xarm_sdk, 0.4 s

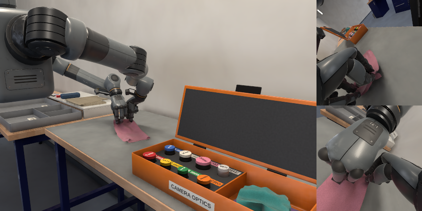R 601 141 52, -11 3 -99, 24 97 1, 0, tips 15 39 125, 24 53 126, 6 53 125, -14 43 56. L 521 129 53, 1 -8 -100, 30 95 -8, 0, tips 17 -26 123, 23 -42 122, 6 -42 122, -14 -43 56. Camera -159 -885 397, 67 71 -21, 73 -68 0
right.set_servo_cartesian([600.8, 141.2, 52.2, 179.6, -6.5, 166.4])
right.set_gripper_position(0)
right.move_thumb(15.2, 39.3, 124.7)
right.move_index(24.0, 53.0, 125.5)
right.move_middle(5.6, 53.1, 125.0)
right.move_ring(-13.6, 42.9, 56.2)
left.set_servo_cartesian([521.2, 129.3, 53.0, -175.5, 2.0, 162.9])
left.set_gripper_position(0)
left.move_thumb(16.7, -26.0, 122.6)
left.move_index(23.0, -41.8, 121.7)
left.move_middle(5.6, -41.9, 121.8)
left.move_ring(-13.5, -42.5, 56.3)

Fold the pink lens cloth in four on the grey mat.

right.set_servo_cartesian([593.7, 131.0, 75.3, 180.0, -6.2, 167.9])
right.set_gripper_position(4)
right.move_thumb(19.3, 60.9, 117.0)
right.move_index(22.9, 40.6, 120.6)
right.move_middle(5.6, 43.5, 119.8)
right.move_ring(-13.4, 42.3, 56.7)
left.set_servo_cartesian([512.8, 120.4, 76.2, -176.3, 2.6, 165.2])
left.move_thumb(18.6, -38.0, 119.7)
left.move_index(22.9, -38.8, 120.2)
left.move_middle(5.6, -40.6, 120.9)
left.move_ring(-13.4, -42.4, 56.6)
